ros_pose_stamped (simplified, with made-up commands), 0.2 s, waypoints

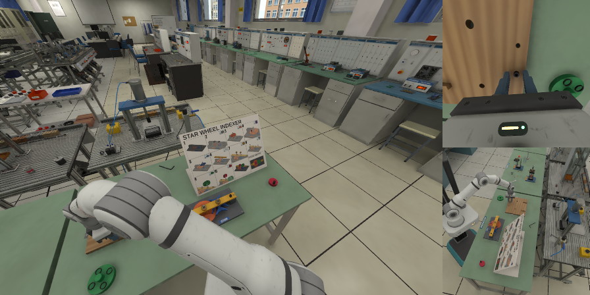R 183 638 34, 0 0 -100, -75 -66 0, 28. Base. Camera 8 162 715, 75 10 -65, 13 -99 0
pose: {position: {x: 0.1829, y: 0.6375, z: 0.0342}, orientation: {x: -0.911, y: 0.411, z: -0.001, w: 0.000}}
gripper: {position: 0.0277}
base: {forward: 0.0000, left: 0.0000, turn_left: 0.000}

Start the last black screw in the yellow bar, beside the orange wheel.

pose: {position: {x: 0.1822, y: 0.6377, z: 0.0307}, orientation: {x: -0.911, y: 0.411, z: -0.001, w: 0.001}}
